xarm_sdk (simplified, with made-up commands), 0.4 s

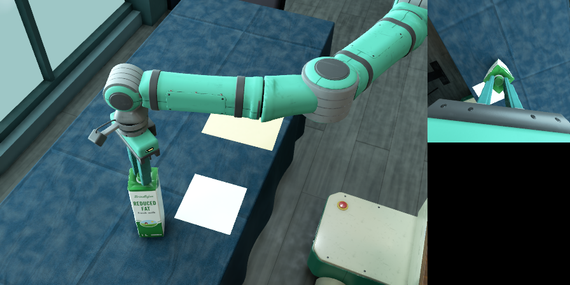R 557 567 989, 0 0 -100, 86 -51 0, 27. Camera 144 1098 1839, 26 -61 -75, -92 -40 0
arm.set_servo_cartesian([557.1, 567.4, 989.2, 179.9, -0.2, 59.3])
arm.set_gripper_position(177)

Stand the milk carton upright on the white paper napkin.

arm.set_servo_cartesian([557.4, 566.6, 979.1, 179.9, -0.2, 57.3])
arm.set_gripper_position(108)
